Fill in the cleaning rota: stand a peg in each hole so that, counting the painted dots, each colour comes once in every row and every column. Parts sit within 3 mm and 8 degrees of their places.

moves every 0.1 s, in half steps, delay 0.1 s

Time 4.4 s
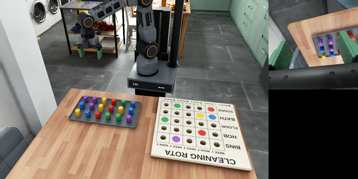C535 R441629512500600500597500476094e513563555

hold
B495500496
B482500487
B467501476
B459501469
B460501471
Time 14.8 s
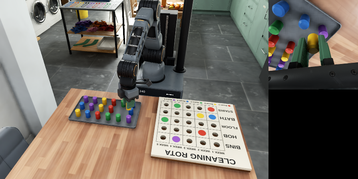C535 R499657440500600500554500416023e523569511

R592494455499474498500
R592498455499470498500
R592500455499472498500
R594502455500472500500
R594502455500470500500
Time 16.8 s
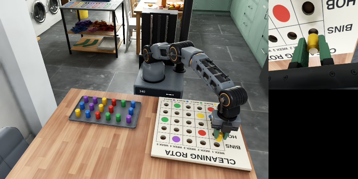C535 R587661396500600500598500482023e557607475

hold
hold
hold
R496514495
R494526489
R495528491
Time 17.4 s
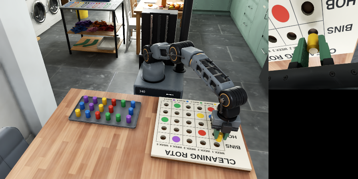C535 R587662396500600500598500482023e557607475

R499522498
R501516502
R500518500
R500518500
R498520501
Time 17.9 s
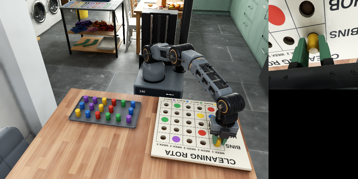C535 R587668395500600500598500482023e557610474

R499512498
hold
hold
R500502500500500500515
hold
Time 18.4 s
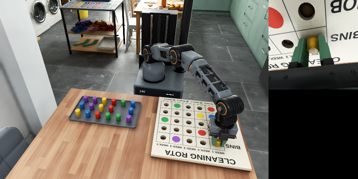C535 R587671395500600500598500482023e557610474

hold
hold
hold
hold
R499486498
R499464498
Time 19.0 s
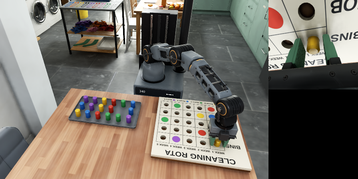C535 R587671395500600500598500482038e557610474

R483448506
R456444518
R429452528
R413470536
R406486539
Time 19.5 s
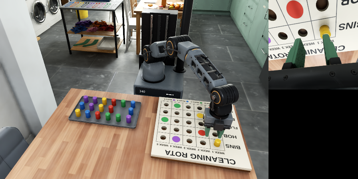C535 R578659398500600500598500482038e552598478

R404494540
R404498540
R403500538
R403500538
R406498539
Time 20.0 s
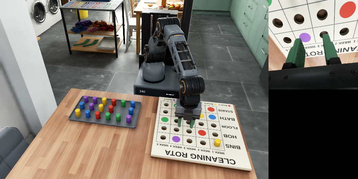C535 R551657409501600499598499482038e539582489

R406498539
R403500538
R403500538
R404500540
R404500540
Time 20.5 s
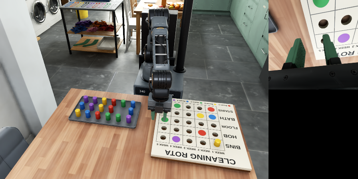C535 R525657420501600499598499482038e529575498

R405500537
R405504537
R403506538
R405512537
R411518537
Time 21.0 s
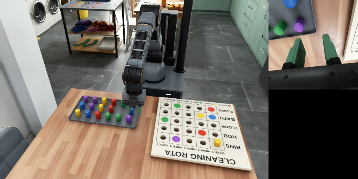C535 R495658432501600499598499482038e518572505

R428526529
R452532520
R476526509
R492512503
R498502501
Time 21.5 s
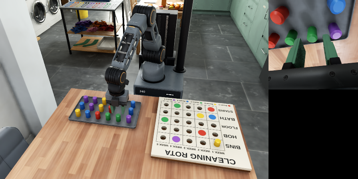C535 R481665438500600500598500482038e514573505

hold
hold
R499518498
R499536496
R499540496
R500534500
